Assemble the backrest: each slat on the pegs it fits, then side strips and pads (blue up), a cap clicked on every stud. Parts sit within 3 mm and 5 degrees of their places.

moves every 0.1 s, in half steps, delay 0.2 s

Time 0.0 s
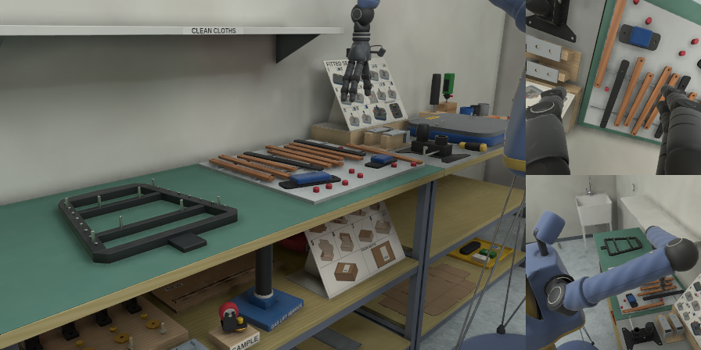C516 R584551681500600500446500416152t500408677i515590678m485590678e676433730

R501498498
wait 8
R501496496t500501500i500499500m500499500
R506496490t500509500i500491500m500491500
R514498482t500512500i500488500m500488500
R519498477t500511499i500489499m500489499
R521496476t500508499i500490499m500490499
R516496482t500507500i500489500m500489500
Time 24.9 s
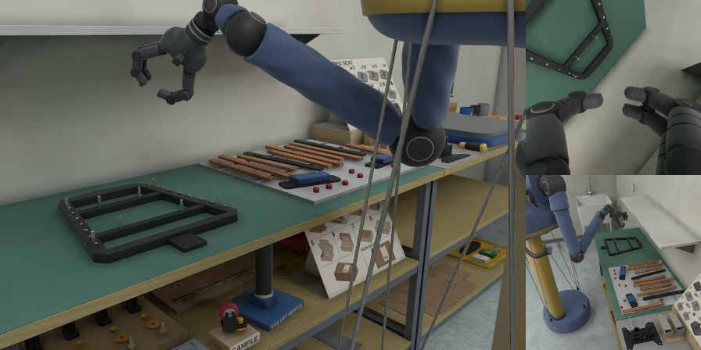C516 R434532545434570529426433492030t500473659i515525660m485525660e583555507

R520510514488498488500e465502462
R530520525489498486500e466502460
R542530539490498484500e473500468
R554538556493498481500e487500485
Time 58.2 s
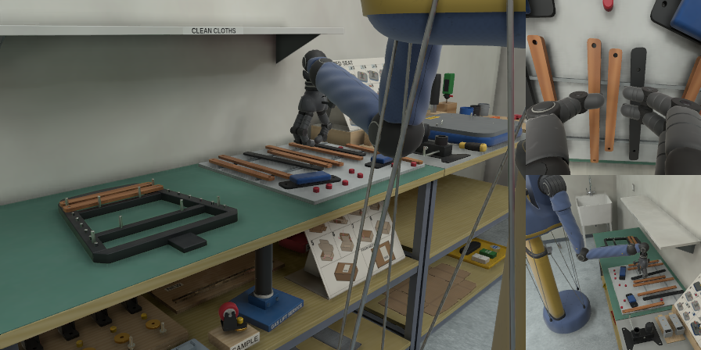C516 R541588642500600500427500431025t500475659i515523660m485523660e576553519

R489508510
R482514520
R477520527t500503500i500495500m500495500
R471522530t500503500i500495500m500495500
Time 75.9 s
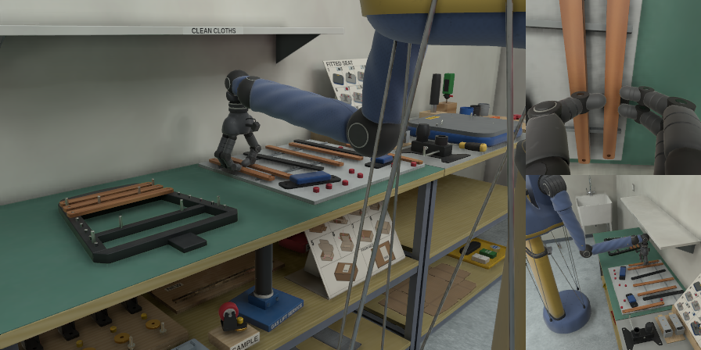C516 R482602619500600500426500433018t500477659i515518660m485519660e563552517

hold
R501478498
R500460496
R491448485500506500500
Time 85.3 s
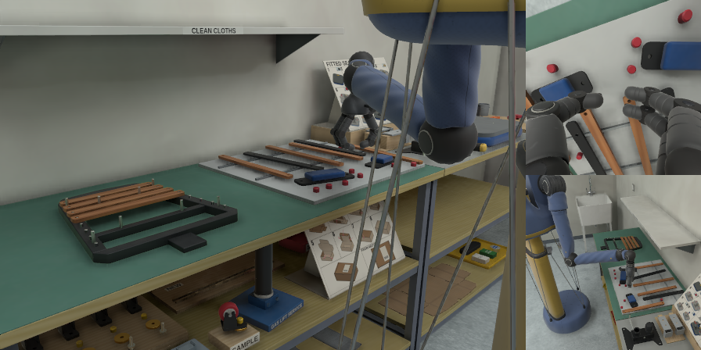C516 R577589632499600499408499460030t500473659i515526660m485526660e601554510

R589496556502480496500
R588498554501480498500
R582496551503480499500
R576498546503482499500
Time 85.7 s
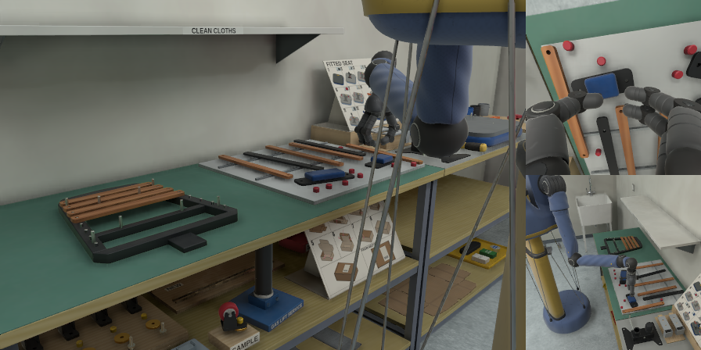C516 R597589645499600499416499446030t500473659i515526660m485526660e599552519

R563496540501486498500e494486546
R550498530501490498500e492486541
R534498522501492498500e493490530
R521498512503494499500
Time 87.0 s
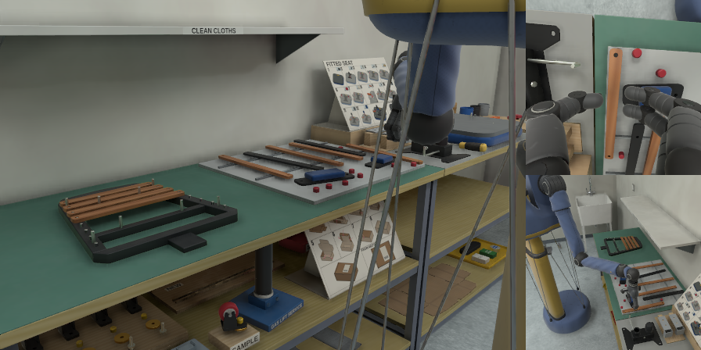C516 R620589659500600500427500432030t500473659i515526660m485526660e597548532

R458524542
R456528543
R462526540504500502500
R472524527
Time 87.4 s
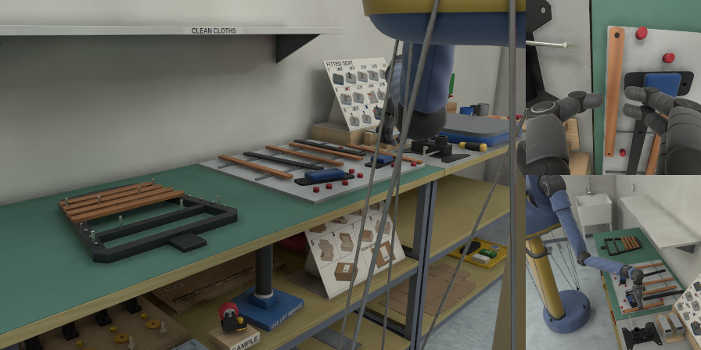C516 R613594666498600500427499432030t500473659i515526660m485526660e593546538

R483522514
R494520504
R500516500
hold
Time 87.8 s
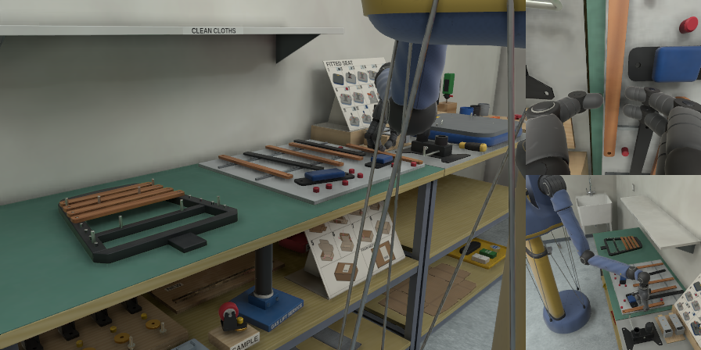C516 R606600673498600501427499432030t500473659i515526660m485526660e590544543

hold
R501496498
hold
Rt500503499i500496500m500496500
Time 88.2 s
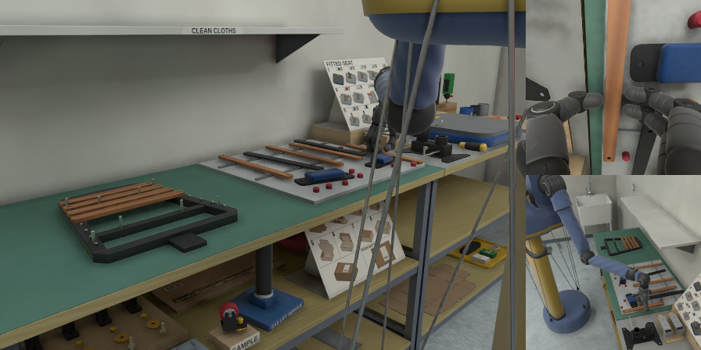C516 R606603673498600501427499432030t500473659i515526660m485526660e589545543

Ri500495500m500495500
Rt500504500i500495500m500495500
Rt500503500i500495500m500495500
Rt500503500i500495500m500495500
Rt500503500i500495500m500495500
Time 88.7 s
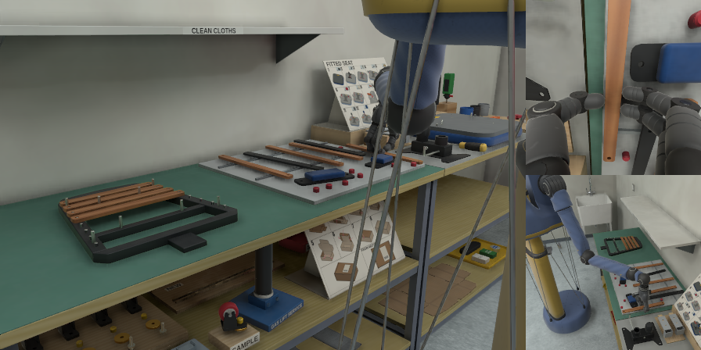C516 R606603673498600501427499432023t500476658i515522660m485522660e589545542

Rt500499500i500499500m500499500
Rt500501499i500499499m500499499
Rt500503497i500498498m500498498
Rt500504498
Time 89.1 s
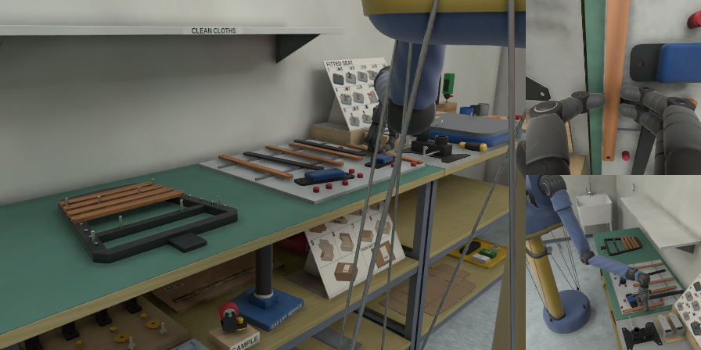C516 R606603673498600501427499432019t500477659i515518660m485518660e589545542

Rt500505498i500496499m500496499
hold
R501494498
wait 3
R502480496
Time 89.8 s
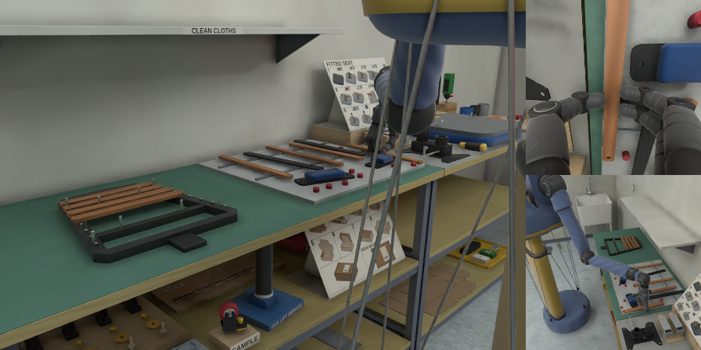C516 R606603673498600501427499432018t500477659i515518660m485518660e589545543

R498462495
R490448489500504500500
R477442478500506500500
R457454460499510502500
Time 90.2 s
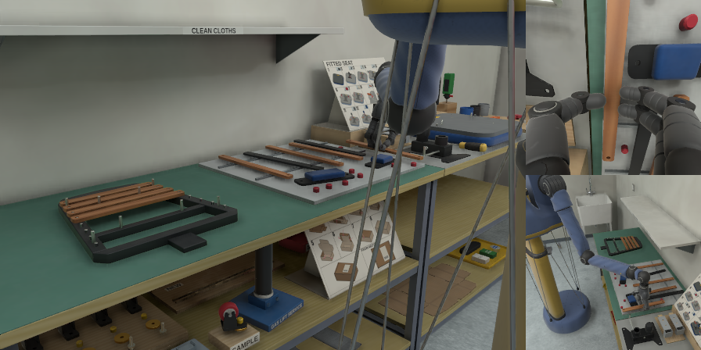C516 R606598673498600502427499432018t500477659i515518660m485518660e589545542

R437472445499516502500
R424486436500520500500e499518453
R421494433498520499500
R419498432497520501500
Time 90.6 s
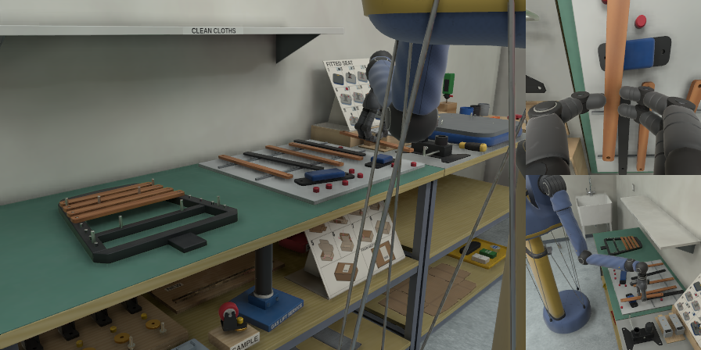C516 R594589663498600502420500440018t500477659i515518660m485518660e588548535

R419500432499522502500
R417500431499522502500
R418498429499520502500
R419496432499520502500e508508464
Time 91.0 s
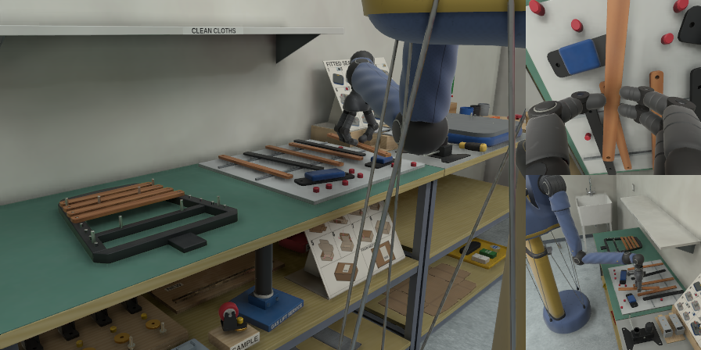C516 R576589649499600503412500453018t500477659i515518660m485518660e590552522

R419498432499520502500e510506469
R419498432499520502500e508504473
R419498432497520503500e505504476
R419498432497522503500e505504480
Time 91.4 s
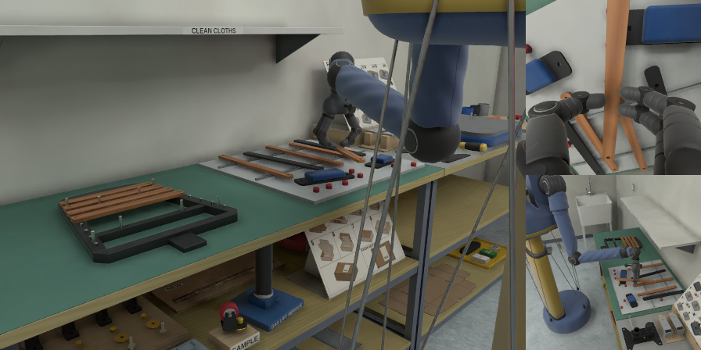C516 R558589634499600503405500468018t500477659i515518660m485518660e593554512

R417498431499522502500e506502483
R419498432499520502500e508502488
R419496432499520502500
R419496432499520502500
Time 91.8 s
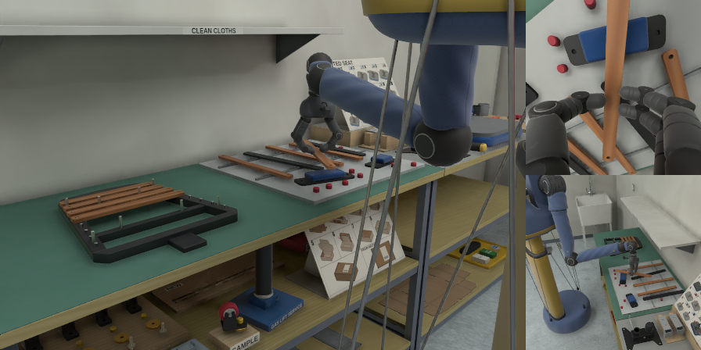C516 R540589619500600503401500484018t500477659i515518660m485518660e598554507

R418496434499520502500
R418498434498520504500
R419496432497520503500e491498511
R417496431497522501500
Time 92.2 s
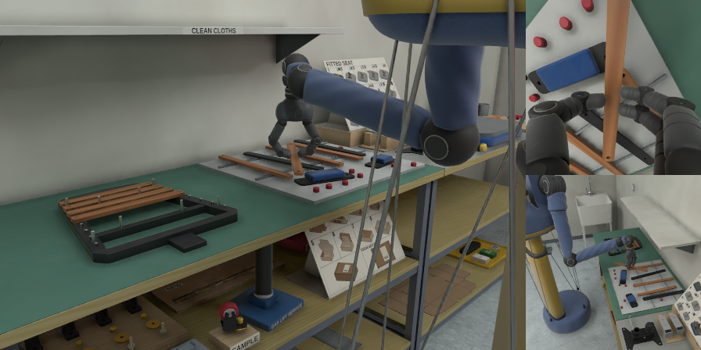C516 R521589604500600503400500499018t500477659i515518660m485518660e601554507

R418496434499520502500
R418496434499520502500
R416496433499520502500
R416496433499520502500
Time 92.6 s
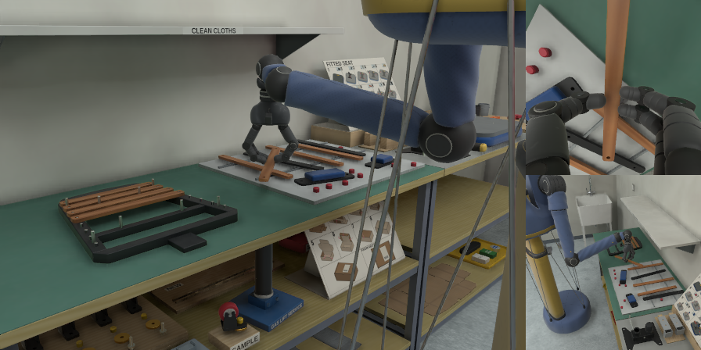C516 R503589589500600502401500515018t500477659i515518660m485518660e601553511

R418498434498522504500e460500519
R418496434498522504500e456500519
R418496434499520502500
R416496433499520502500
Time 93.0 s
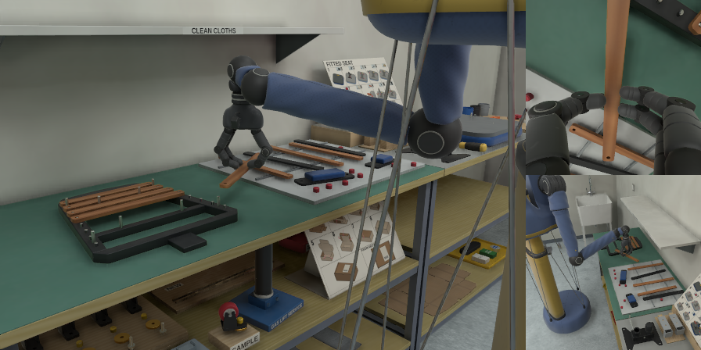C516 R485590574500600503405499531018t500477659i515518660m485518660e596553517

R416496433497520501500
R416494433497520501500
R416494433499520502500
R418496434499520502500
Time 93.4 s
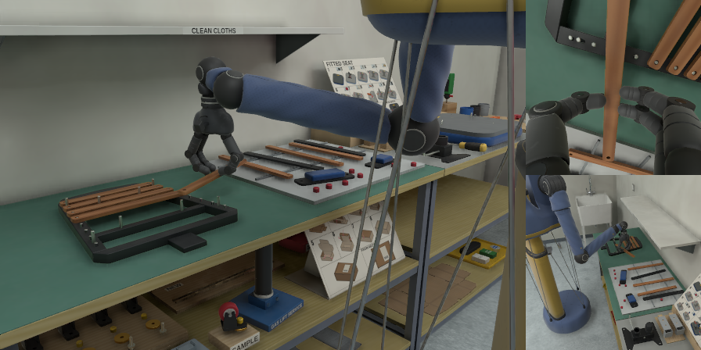C516 R467589559501600502411500545018t500477659i515518660m485518660e585552522

R419496432499520502500e428496500
R419496432499522502500e425494496
R418496434499522502500e424494487
R422496435498518504500e427494482
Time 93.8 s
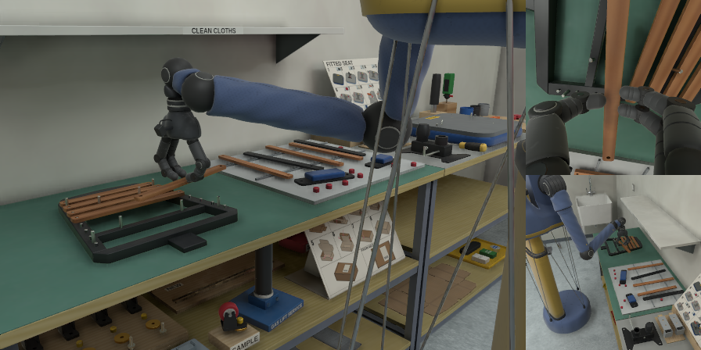C516 R448589544501600502419499559018t500477659i515518660m485518660e571551524

R431498440498516504500e432494480
R443502452499514502500e445496477
R456508462499512502500
R474512475499508502500
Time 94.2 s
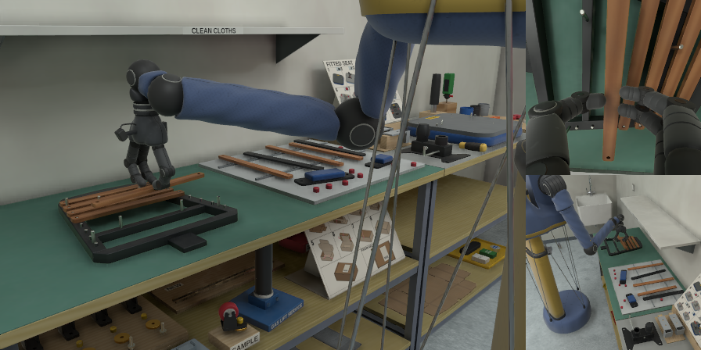C516 R432590531500600502428499570018t500477659i515518660m485518660e555549523

R488512488
R496506494
R500500496500500500500
hold
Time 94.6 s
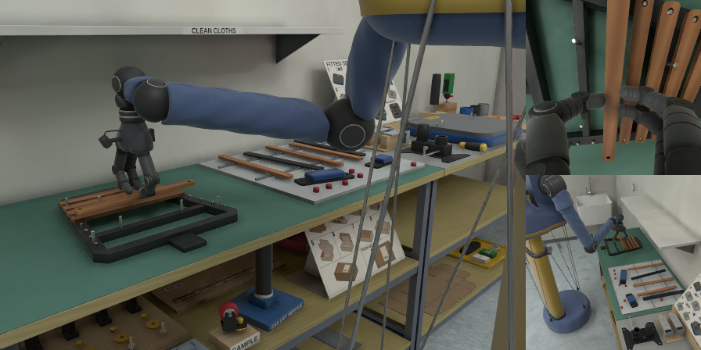C516 R426593527500600501432499573018t500477659i515518660m485518660e549549519

hold
hold
R503506499499500502500
R503518499
R503522497
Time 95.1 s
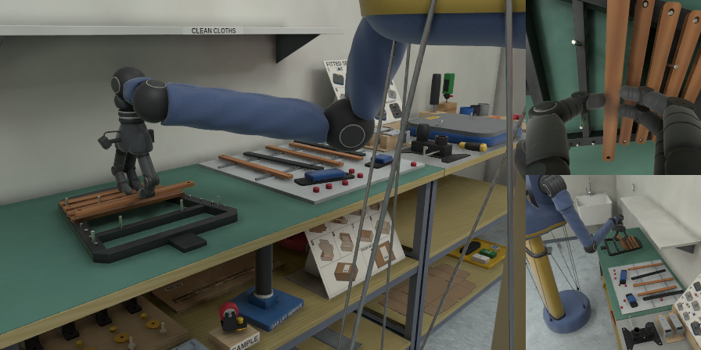C516 R426593527500600501432499573018t500477659i515518660m485518660e548549518

R502518496499500502500
R501514498
R501510498
R501508498
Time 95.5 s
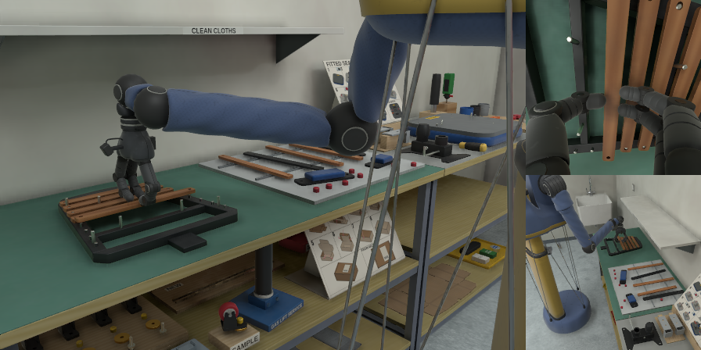C516 R427598527499600500432499573018t500477659i515518660m485518660e549550513

R501508498
R501504498
R502500496
hold
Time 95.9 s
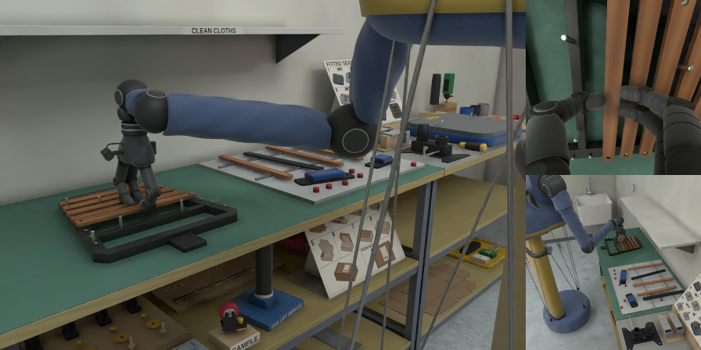C516 R426601527499600500432499573018t500477659i515518660m485518660e550551511

hold
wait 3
R501498498
R501500498
hold
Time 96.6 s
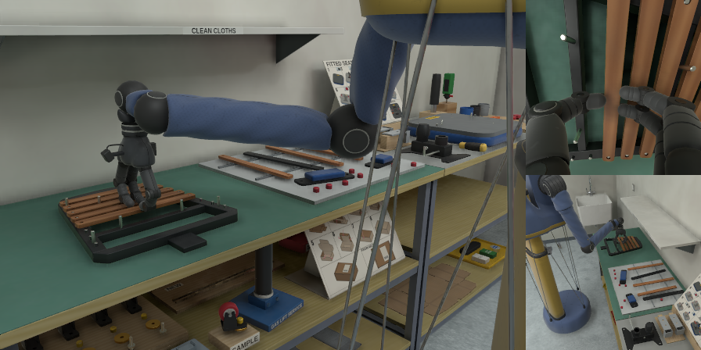C516 R426601527499600500432499573018t500477659i515518660m485518660e550551511

hold
Rt500502499i500498499m500498499
Rt500500499i500499500m500499500
Rt500498500i500502500m500502500
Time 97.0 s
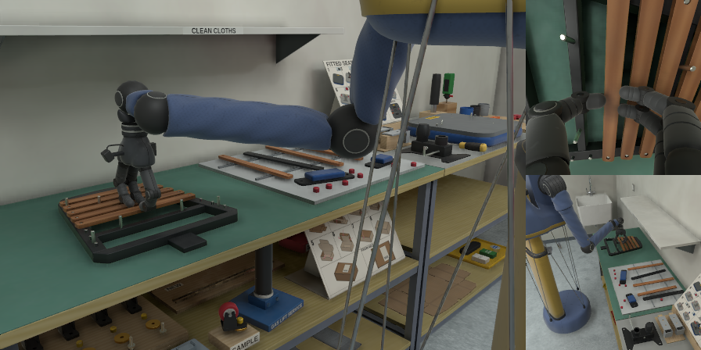C516 R426601527499600500432499573018t500477659i515518660m485518660e550551510

Rt500497500i500504500m500504500
Rt500496500i500505500m500505500
Rt500496500i500508501m500508501
Rt500498500i500508501m500508501
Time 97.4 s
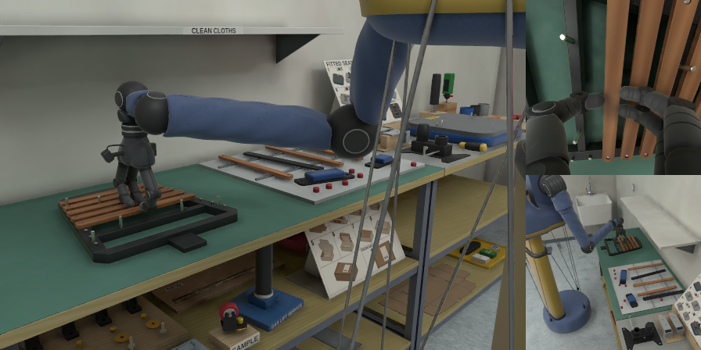C516 R427601527499600500432499573021t500475659i515519660m485519659e550551510

Ri500508501m500508501
Ri500507501m500507501
hold
R500490500t500501500m500504502
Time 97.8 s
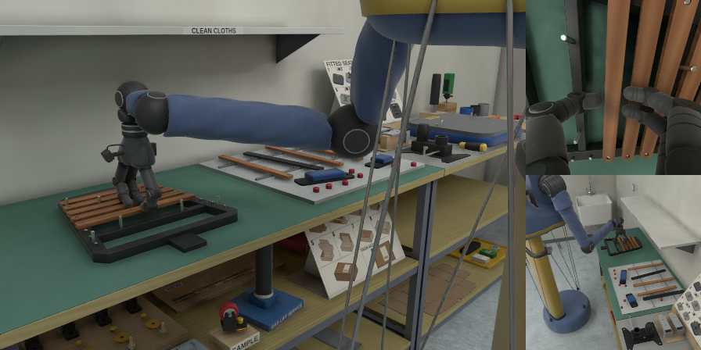C516 R427601527499600500432499573030t500472659i515525659m485525659e550551510

R501476498m500503502
R507458503500498500500i500499501m500499501
R519444515500494500500i500497500m500497500
R538448533500490500500i500496500
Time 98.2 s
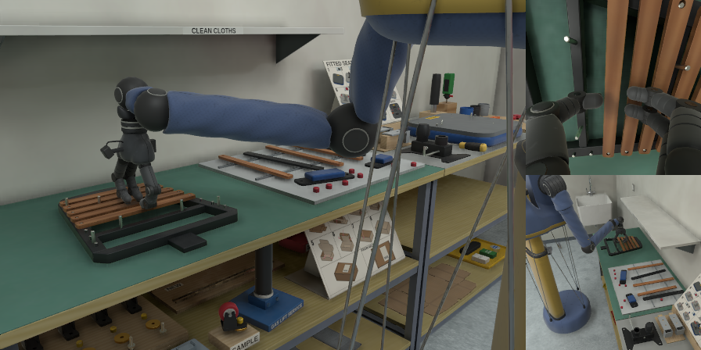C516 R427598527499600500432499573034t500473659i515529660m485529661e550551512

R556464550500484500500
R570482563501478498500e554504522
R576492570501476498500e558504513
R575498572501476498500e558506503
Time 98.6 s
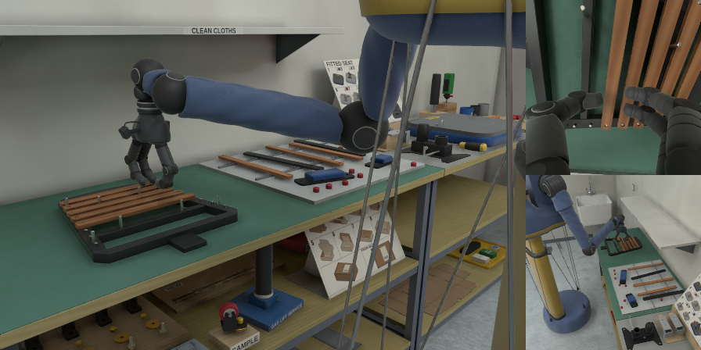C516 R436589536498600501425498566030t500473659i515526660m485527661e557550520

R576498570501476498500e556508497
R577498571501476498500e554506496
R579498572501474498500e551504495
R577498571501474498500e546504490
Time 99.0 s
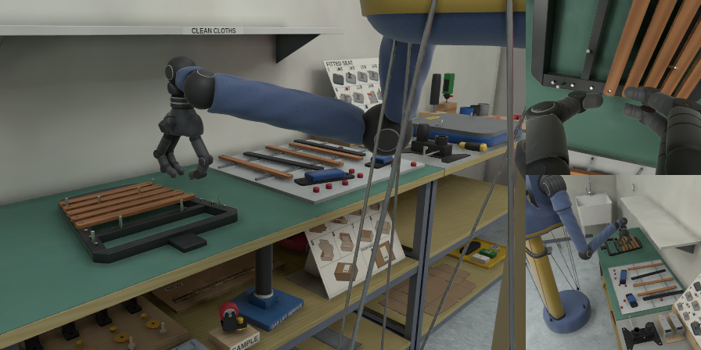C516 R453588552498600500414499550030t500473659i515525660m485526661e570552521

R577498571501476498500e542504491
R577498571503476499500e537504491
R576498570503476499500e534502489
R577498571503476499500e527502488
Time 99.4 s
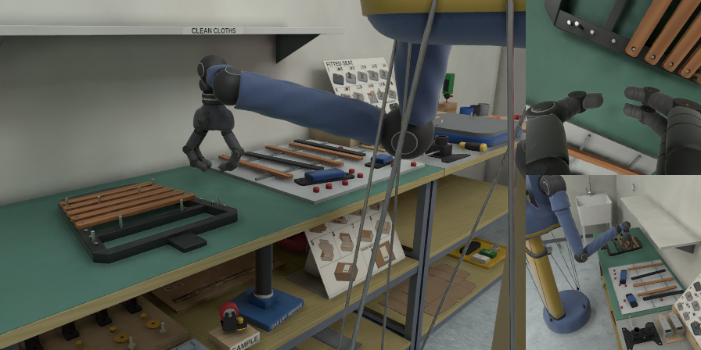C516 R470588569499600499406499533030t500473659i515525660m485526661e581553518

R577498573503476499500e521502488
R577498571501476498500e518502490
R576496570501476498500
R576496570503476499500
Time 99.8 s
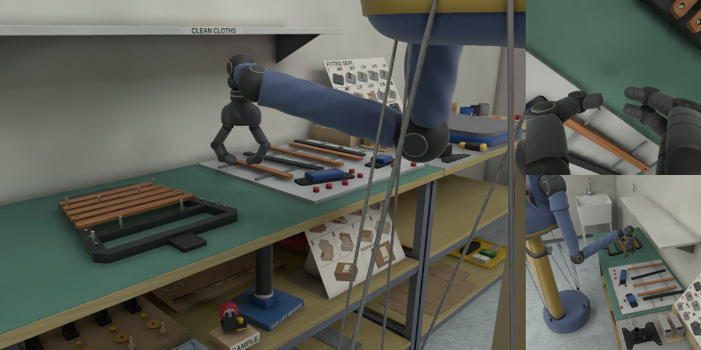C516 R487589585498600499401499514030t500473659i515525660m485526661e588554514

R576498570503476499500
R577498573503476499500
R577498573503476497500
R576498570502474496500e500496515
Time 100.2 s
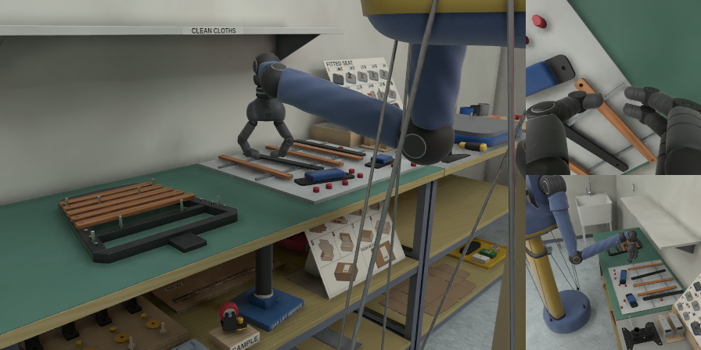C516 R504589601498600499400498496030t500473659i515525660m485526661e590555511

R575496572501474498500e494496517
R575496572503476499500e490496517
R575496572503476499500e488496521
R577496571503476499500
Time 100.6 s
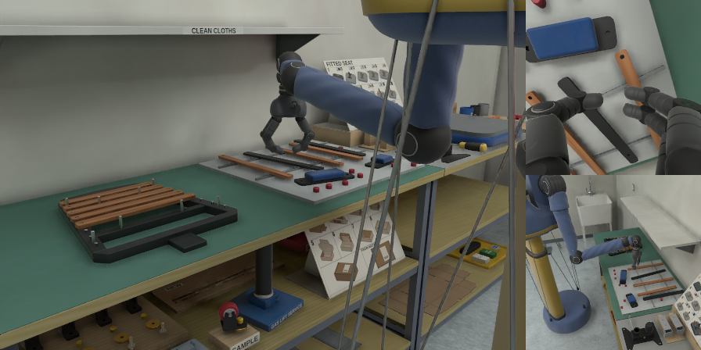C516 R521589618499600499403499476030t500473659i515525660m485526661e588554512

R577498571503476499500
R575496572503476499500
R575496572502476496500
R577496573502476496500
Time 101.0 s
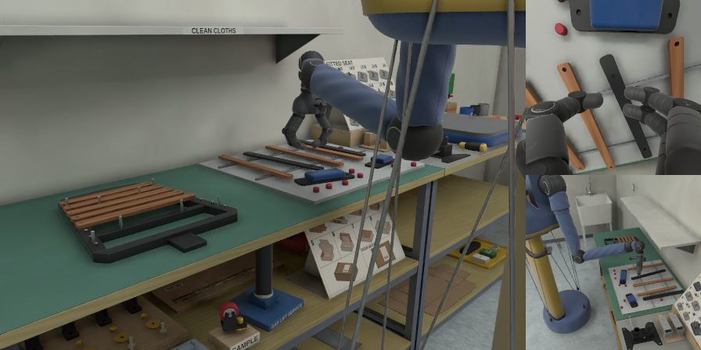C516 R538589634498600499409498458030t500473659i515525660m485526661e585553516

R577496573503476499500
R574496569503476499500
R567494564503478499500
R560496556503482499500
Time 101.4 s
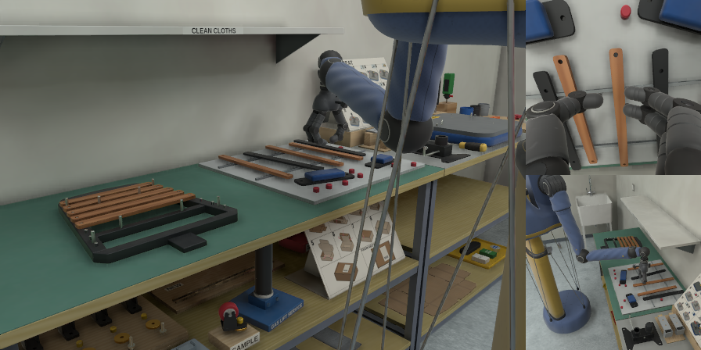C516 R555589650499600499419499442030t500473659i515525660m485526661e582551524

R549496547503484499500e508484545
R537496535501488498500e510488535
R527494523501492498500e505490527
R513496510
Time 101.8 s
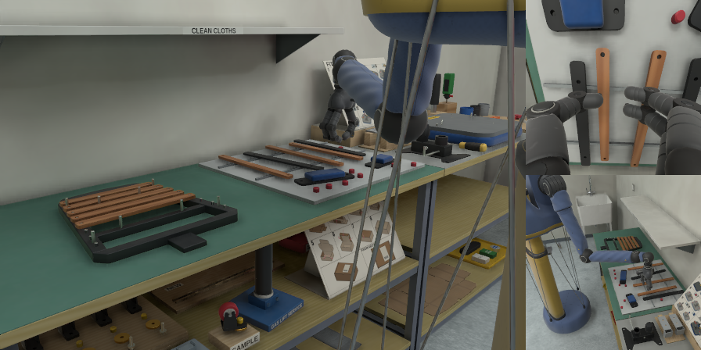C516 R568589662499600499427499431030t500473659i515525660m485526661e582548534

R505494503
hold
hold
hold
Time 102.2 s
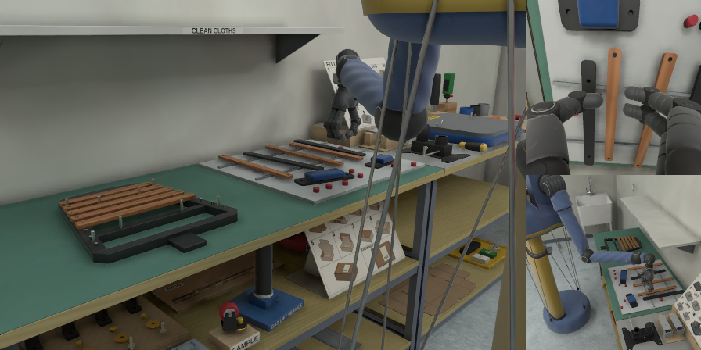C516 R570589665500600499429499429030t500473659i515525660m485526661e583547537

hold
R492504507
R480510519
R465518532502498501500
R454524543
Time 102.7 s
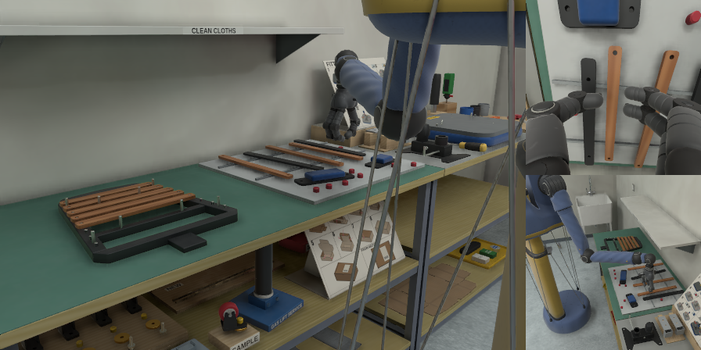C516 R569590666500600499429499429030t500473659i515525660m485526661e582547538

R450524545
R458524542
R469524530
R481522518
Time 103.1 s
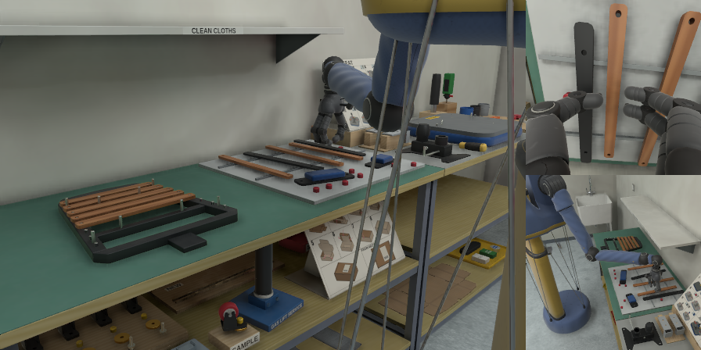C516 R559596676500600499430499429030t500473659i515525660m485526661e577543546

R490518507
R498516499
R502508496
hold
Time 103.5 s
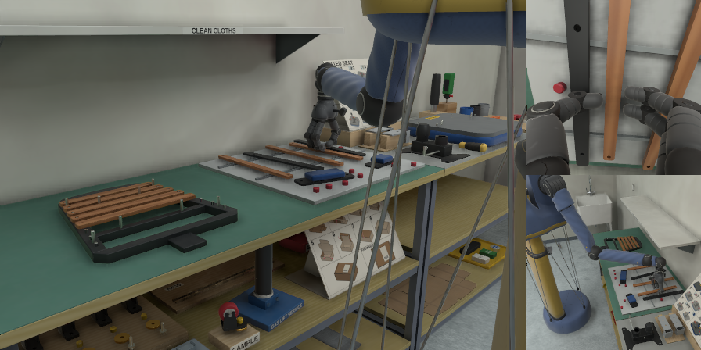C516 R555601680500600500430500429030t500473659i515525660m485526661e574541550

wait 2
Rt500503500i500495500m500494500
hold
Rt500504500i500494500
Rt500503500i500494500m500494500
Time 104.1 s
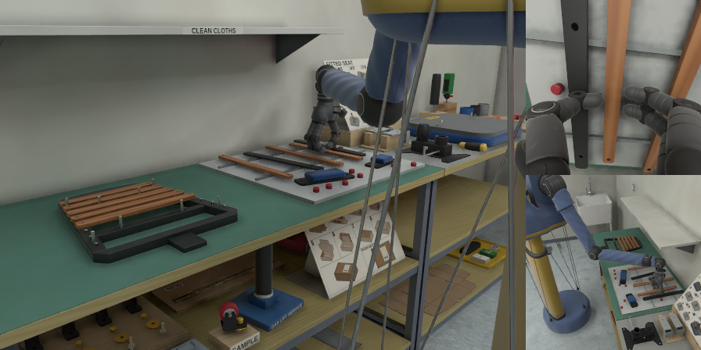C516 R555602680500600500430500429029t500474659i515525660m485525661e574541549

Rt500503500i500495500m500494500
Rt500503499i500498499m500494499
Rt500500499m500499499
Rt500502497i500498498m500498498
